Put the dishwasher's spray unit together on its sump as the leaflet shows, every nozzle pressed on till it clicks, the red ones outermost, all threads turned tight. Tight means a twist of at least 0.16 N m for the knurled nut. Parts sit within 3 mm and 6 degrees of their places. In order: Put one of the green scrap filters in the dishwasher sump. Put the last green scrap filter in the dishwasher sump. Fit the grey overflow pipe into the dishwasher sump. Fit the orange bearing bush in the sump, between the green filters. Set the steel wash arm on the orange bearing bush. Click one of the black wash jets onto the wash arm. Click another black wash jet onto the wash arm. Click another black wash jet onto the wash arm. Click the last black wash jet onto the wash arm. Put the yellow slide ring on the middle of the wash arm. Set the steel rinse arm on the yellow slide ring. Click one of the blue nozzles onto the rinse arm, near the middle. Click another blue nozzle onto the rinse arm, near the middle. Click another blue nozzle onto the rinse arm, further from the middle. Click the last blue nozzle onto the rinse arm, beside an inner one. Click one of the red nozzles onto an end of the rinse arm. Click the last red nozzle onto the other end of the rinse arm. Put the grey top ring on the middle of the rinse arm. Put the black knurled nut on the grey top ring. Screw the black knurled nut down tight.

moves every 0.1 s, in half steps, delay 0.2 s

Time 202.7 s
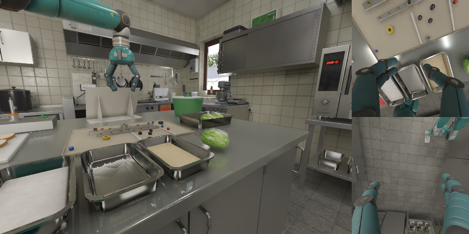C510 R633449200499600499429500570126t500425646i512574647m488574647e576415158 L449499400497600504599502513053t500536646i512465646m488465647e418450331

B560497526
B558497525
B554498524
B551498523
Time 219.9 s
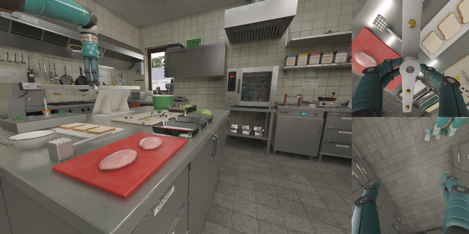C510 R627442194499600499429500571126t500425646i512574647m488574647e571409153 L411486404498599510470490595032t500526645i512476646m488477646e412445326

hold
B499501500
B499503500
B499505500
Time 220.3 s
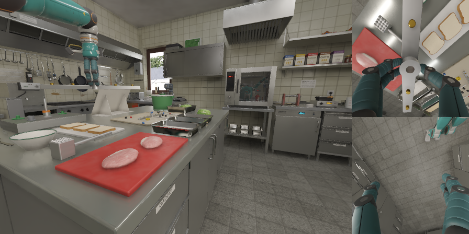C510 R630446195499600499429500571126t500425646i512574647m488574647e574412153 L414490404498599510470490595032t500526645i512476646m488477646e415448326

B498507500
B497508500
B497510500
B497512500
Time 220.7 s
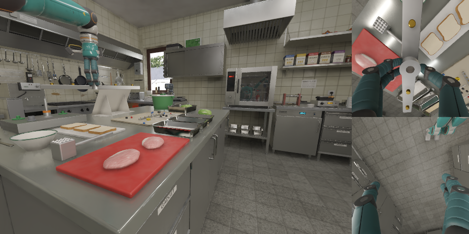C510 R629446193499600499430500572126t500425646i512574647m488574647e572413152 L415490405498599510471490595032t500526645i512476646m488477646e415449327

B496514500
B496516501
B495517501
B495519500
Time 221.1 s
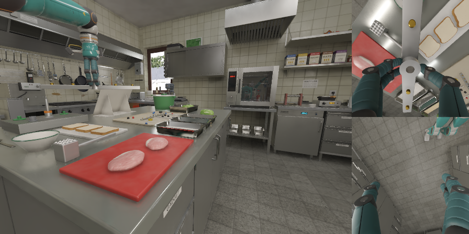C510 R630448197499600499429500570126t500425646i512574647m488574647e574414155 L413492407498599510469490595032t500526645i512476646m488477646e414450327

B494521500
B494522500
B494524500
B493525500
